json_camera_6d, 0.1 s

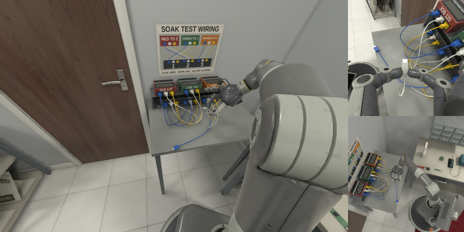R 177 -40 614, -63 44 64, 18 -72 67, 10, tips 0 -20 157, 30 126 155, 0 13 160, -30 126 156. Base. Head 17 41. Camera 558, 1 -74 -67
{"arm": {"position": [0.177, -0.040, 0.614], "rotation": [-0.754, -0.540, -0.374, 0.181, -0.718, 0.673], "gripper": 0.010, "thumb": [0.000, -0.020, 0.157], "index": [0.030, 0.126, 0.155], "middle": [0.000, 0.013, 0.160], "ring": [-0.030, 0.126, 0.156]}, "base": [0.000, 0.000, 0.000], "head": [0.289, 0.721]}

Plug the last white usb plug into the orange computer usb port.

{"arm": {"position": [0.206, -0.051, 0.630], "rotation": [-0.740, -0.606, -0.290, 0.314, -0.694, 0.648], "gripper": 0.000, "thumb": [0.000, -0.001, 0.147], "index": [0.030, 0.126, 0.155], "middle": [0.000, -0.015, 0.140], "ring": [-0.030, 0.127, 0.155]}, "base": [0.000, 0.000, 0.000], "head": [0.288, 0.721]}
